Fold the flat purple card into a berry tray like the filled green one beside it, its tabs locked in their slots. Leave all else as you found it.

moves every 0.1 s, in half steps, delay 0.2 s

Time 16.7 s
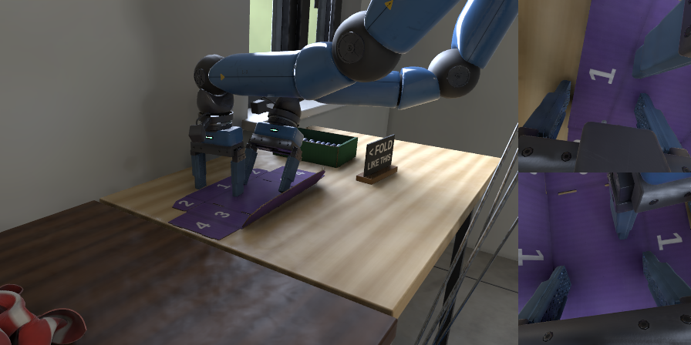C519 R504583470472584454414500552087e598525484 L482585469504600501588497453080e538509418

L506506497486502504500
L505504496479504509500
L504504493485516503500
L502504488496526495500
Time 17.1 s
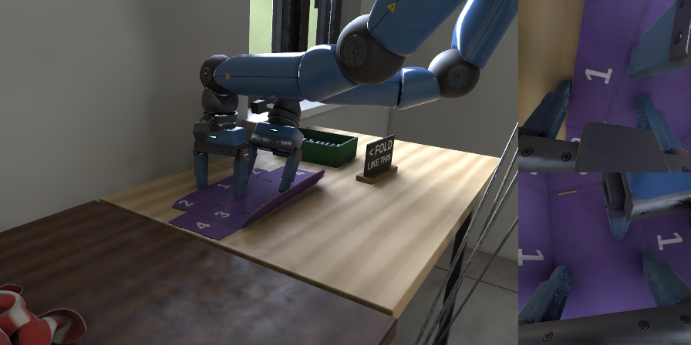C519 R504583470472584454414500552087e598525484 L483585468499600495588498452081e540510418

L502504488510520487500
L505504491521508480500
R501524498 L506500494526502478500
L506498497528498479500
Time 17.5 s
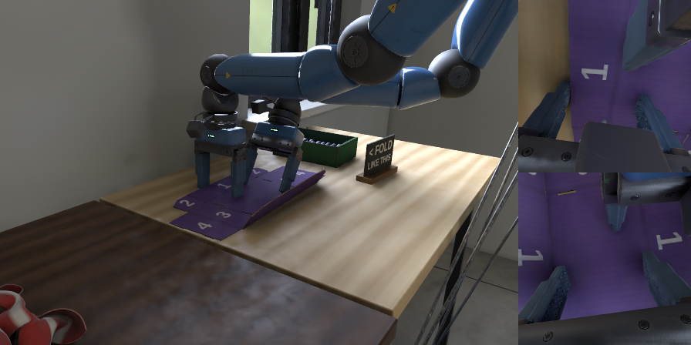C519 R504583470472584454414500551088e598525484 L482585467502600497580497440081e540510418

L508500498521486480500
L512500500514476480500
L511490497511484485500
L511484493510496490500
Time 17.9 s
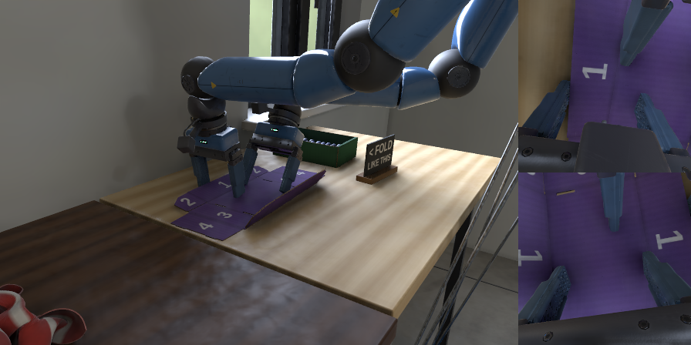C519 R504583470473584454414500551088e598525484 L483584467515597517584497445081e538512412

L513480489509502492500
L515478486507502492500
L520482481507504492500
L524486479507506492500
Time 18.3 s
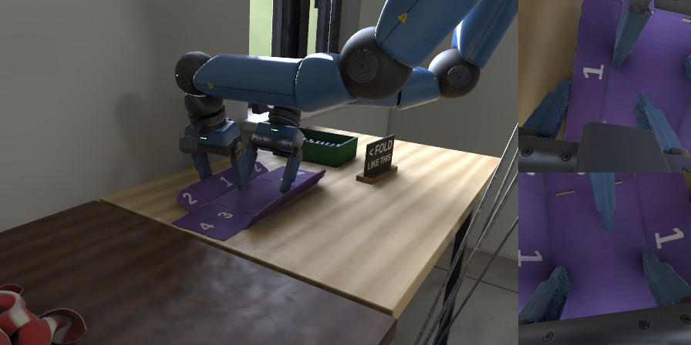C519 R504583470473584454414500551088e598525484 L485579467520594526585497448081e540514408

L527494476506504494500
L529502477506502494500
L518506485
L506506494
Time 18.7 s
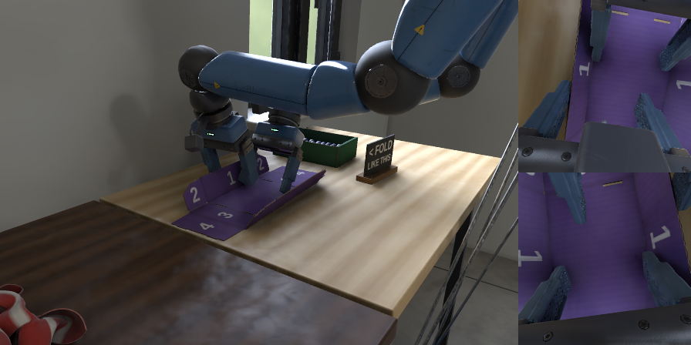C519 R504583470473584454414500551088e598525484 L491575462523592532584498445080e544518404

hold
hold
L490508501500500493460
L479508504500498491460
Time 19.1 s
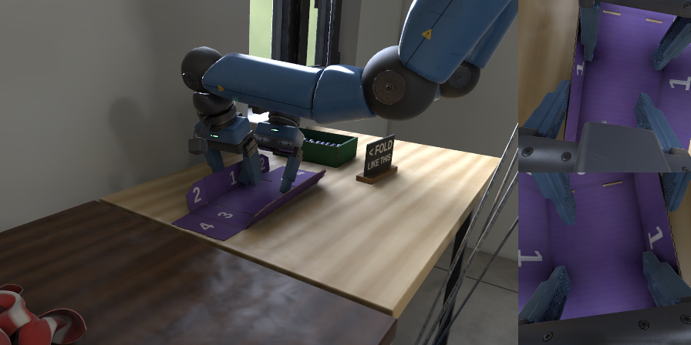C519 R504583470473584454414500551087e598525484 L492575462524591533584498445081e546520402

L473508507500496491460
L472506509500496491460
L473506507502498492460
L474504506502498492460
